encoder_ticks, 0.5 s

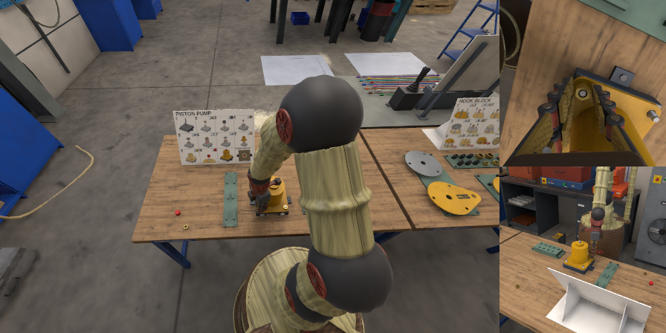R joints 5 2 34 123 -10 19 -89, 395 -46 910, 2 -6 -100, 100 7 2, 25. Torso joints 249. Base. Camera 44 161 1734, 56 -25 -79, -40 -92 0
2103,2068,2439,3451,1936,2264,1032,25,249,0,0,2048

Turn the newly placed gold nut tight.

2101,2074,2439,3452,1924,2258,952,14,252,0,0,2048
